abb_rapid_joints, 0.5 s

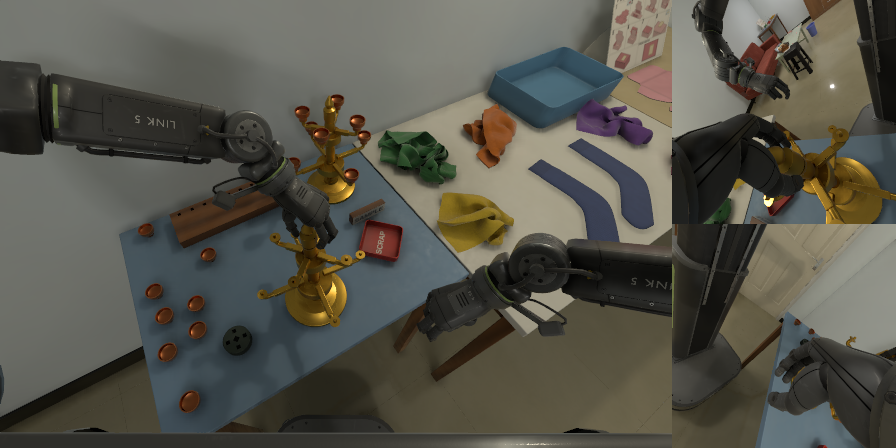R joints 78 71 -114 128 -81 42 116, 293 -181 182, 0 0 -100, -26 97 0, 20, tips 13 23 105, 20 56 105, 5 56 106, -8 34 55, -18 33 50. L joints 105 32 -125 103 -42 42 107, 428 48 267, 1 1 -100, 38 93 1, 36, tips 13 -14 104, 20 -63 105, 5 -63 105, -8 -34 55, -18 -33 50. Torso joints 870. Base. Head 0 54. Camera 127 0 730, 58 0 -81, 0 -100 0
T_ROB_R: MoveAbsJ [78.1,71.2,-114.3,128.1,-80.7,41.8,116.0], vmax, fine, tool0;
T_ROB_R: g_MoveTo 20.2;
T_ROB_R: Set_thumb [12.8,23.2,104.7];
T_ROB_R: Set_index [20.0,55.9,105.4];
T_ROB_R: Set_middle [4.8,56.0,105.5];
T_ROB_R: Set_ring [-8.1,34.0,55.0];
T_ROB_R: Set_little [-18.1,32.8,49.8];
T_ROB_L: MoveAbsJ [104.8,32.0,-125.2,103.0,-42.4,41.7,106.9], vmax, fine, tool0;
T_ROB_L: g_MoveTo 36.1;
T_ROB_L: Set_thumb [12.6,-14.4,104.5];
T_ROB_L: Set_index [19.7,-63.0,104.8];
T_ROB_L: Set_middle [5.1,-63.2,105.1];
T_ROB_L: Set_ring [-8.3,-34.1,54.9];
T_ROB_L: Set_little [-18.2,-32.8,50.0];
Set_torso [870.0];
Set_base [0.0,0.0,0.0];
Set_head [0.1,54.4];

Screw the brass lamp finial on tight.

T_ROB_R: MoveAbsJ [78.1,71.1,-114.3,128.1,-80.7,41.9,116.1], vmax, fine, tool0;
T_ROB_R: g_MoveTo 20.7;
T_ROB_R: Set_thumb [13.0,23.3,104.7];
T_ROB_R: Set_index [20.0,56.0,105.4];
T_ROB_R: Set_middle [4.8,56.1,105.5];
T_ROB_R: Set_ring [-8.1,33.9,54.8];
T_ROB_R: Set_little [-17.9,32.9,49.8];
T_ROB_L: MoveAbsJ [114.3,31.3,-137.3,112.7,-46.0,19.4,131.2], vmax, fine, tool0;
T_ROB_L: Set_thumb [13.0,-14.0,103.7];
T_ROB_L: Set_index [19.6,-63.5,104.8];
T_ROB_L: Set_ring [-8.3,-34.1,55.1];
T_ROB_L: Set_little [-18.0,-32.9,50.2];
Set_base [0.2,0.0,0.0];
Set_head [0.2,54.4];
